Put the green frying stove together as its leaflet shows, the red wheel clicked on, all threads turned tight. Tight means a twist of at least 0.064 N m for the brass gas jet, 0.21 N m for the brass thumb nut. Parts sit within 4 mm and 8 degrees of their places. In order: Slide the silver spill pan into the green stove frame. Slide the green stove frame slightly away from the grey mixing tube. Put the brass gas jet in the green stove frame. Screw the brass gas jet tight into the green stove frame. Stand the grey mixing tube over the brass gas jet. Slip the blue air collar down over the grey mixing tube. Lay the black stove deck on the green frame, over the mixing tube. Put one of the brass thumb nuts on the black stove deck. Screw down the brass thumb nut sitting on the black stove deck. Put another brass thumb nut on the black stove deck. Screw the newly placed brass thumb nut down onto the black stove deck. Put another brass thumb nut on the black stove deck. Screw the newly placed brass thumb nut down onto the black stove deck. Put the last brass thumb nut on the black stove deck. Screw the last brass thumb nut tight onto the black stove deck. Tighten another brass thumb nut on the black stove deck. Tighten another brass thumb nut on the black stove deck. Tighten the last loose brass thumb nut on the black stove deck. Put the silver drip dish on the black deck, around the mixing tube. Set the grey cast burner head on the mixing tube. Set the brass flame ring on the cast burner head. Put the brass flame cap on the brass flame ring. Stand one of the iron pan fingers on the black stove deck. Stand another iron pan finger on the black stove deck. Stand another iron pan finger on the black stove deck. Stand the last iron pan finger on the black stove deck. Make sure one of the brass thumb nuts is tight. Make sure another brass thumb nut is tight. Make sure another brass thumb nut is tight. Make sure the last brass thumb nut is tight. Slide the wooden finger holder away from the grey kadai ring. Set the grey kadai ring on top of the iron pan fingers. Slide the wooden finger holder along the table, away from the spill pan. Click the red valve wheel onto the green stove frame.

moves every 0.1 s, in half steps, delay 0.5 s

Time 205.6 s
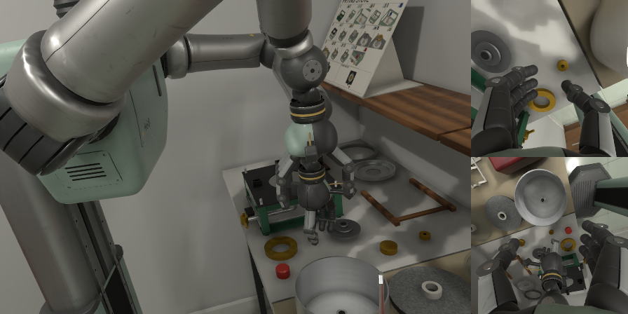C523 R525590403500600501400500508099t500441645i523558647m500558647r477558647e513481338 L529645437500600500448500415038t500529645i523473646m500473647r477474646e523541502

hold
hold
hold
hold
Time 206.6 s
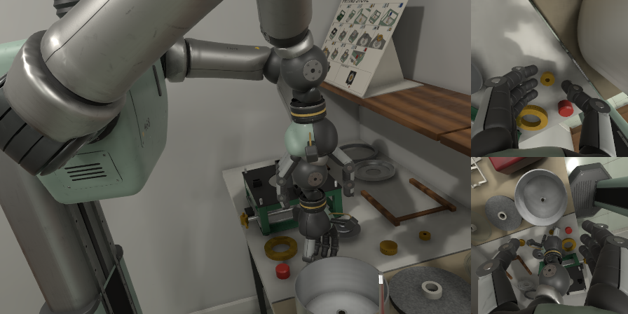C523 R525590403500600501400500508099t500441645i523558647m500558647r477558647e513481338 L528654433501600500444500417038t500529645i523473646m500473647r477474646e523546497

L498524506
L498532502
L498522500
hold
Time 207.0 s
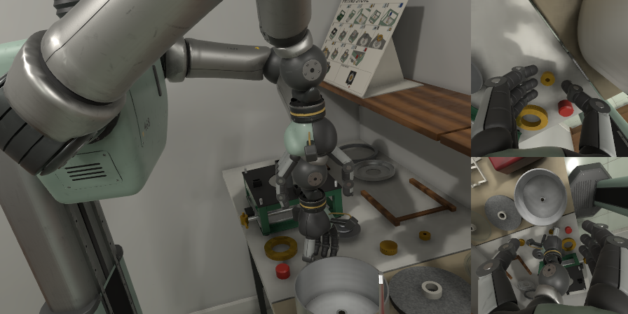C523 R525590403500600501400500508099t500441645i523558647m500558647r477558647e513481338 L528654433501600500444500417038t500529645i523473646m500473647r477474646e523547497

hold
hold
Lt500496500i500503500m500503500r500503500
Lt500493500i500507500m500507500r500506500
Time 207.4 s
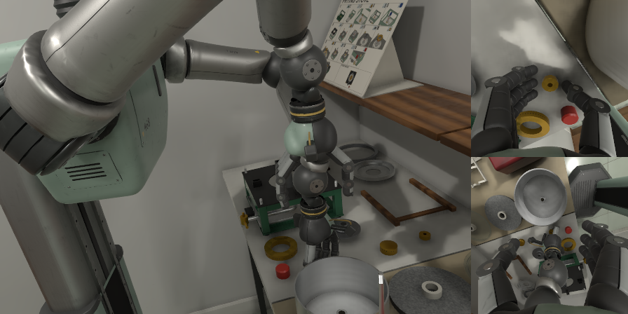C523 R525590403500600501400500508099t500441645i523558647m500558647r477558647e513481338 L528660434501600500444500417038t500529645i523473646m500473647r477474646e522550497

Lt500493500i500510500m500510500r500510500
Li500505500m500505500r500504500
Lt500495500i500505500m500505500r500505500
Lt500497499i500500499m500501500r500499500
Lt500492497i500502499m500504498r500502499
Lt500488495i500504498m500507497r500504498
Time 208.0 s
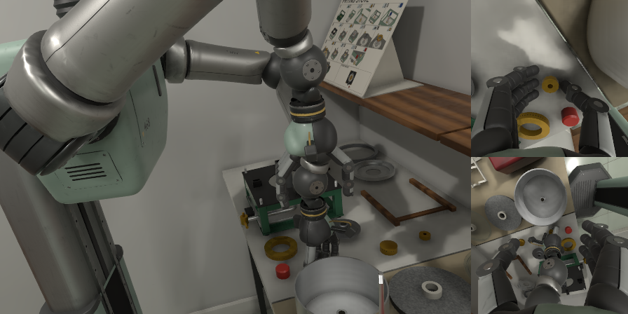C523 R525590403500600501400500508099t500441645i523558647m500558647r477558647e513481338 L528660434501600500444500417028t500524645i523478647m500478647r477478646e522550497

Lm500508497
Lt500490497i500505499m500510497r500504499
Lm500512497
Li500502500r500502500
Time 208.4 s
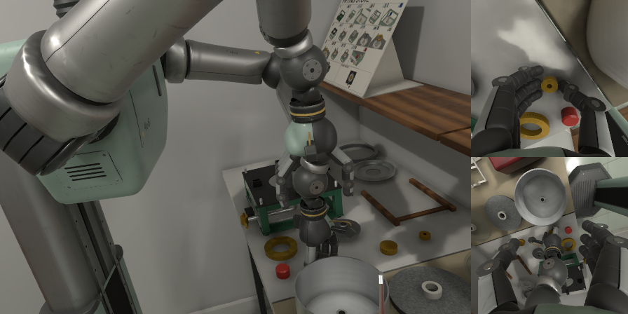C523 R525590403500600501400500508099t500441645i523558647m500558647r477558647e513481338 L528660434501600500444500417025t500522645i523482646m500479647r477481646e522550497

Li500501500m500513496
L500486500500492500500i500501500m500514496r500502500
L500466504500478500500
L503452512500460500500
L507450520498438500500
